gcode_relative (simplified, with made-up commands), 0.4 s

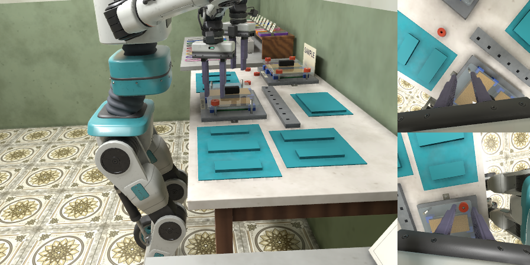R 287 -106 91, 0 0 -100, -96 29 0, 41. L 393 162 114, 0 -1 -100, 72 -69 0, 39. Base. Camera 247 -1225 437, -2 92 -40, 100 0 -5

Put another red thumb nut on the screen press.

T2 G91 G1 X29.4 Y74.5 Z-24.4 A0.4 B0.2 C6.0 S38.7
